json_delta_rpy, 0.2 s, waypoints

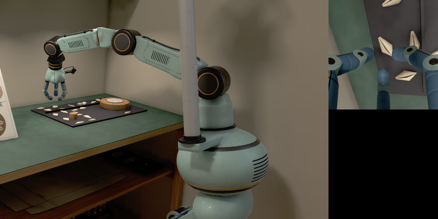R 697 154 65, 24 -20 -95, -71 63 -31, 28, tips 0 -22 146, 19 11 146, -19 11 146. Base. Camera -804 1252 518, 60 -76 -25, -77 -63 9

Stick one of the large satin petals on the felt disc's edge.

{"arm": {"position": {"x": 10.3, "y": -7.9, "z": -15.0}, "rotation": {"roll": 0.0, "pitch": 0.0, "yaw": 0.5}, "thumb": {"thumb_x": 0.0, "thumb_y": -0.1, "thumb_z": 0.0}, "index": {"index_x": -0.4, "index_y": -0.1, "index_z": 0.0}, "middle": {"middle_x": -0.3, "middle_y": 0.3, "middle_z": 0.1}}, "base": {"forward": -0.2, "left": 0.0, "turn_left": 0.0}}
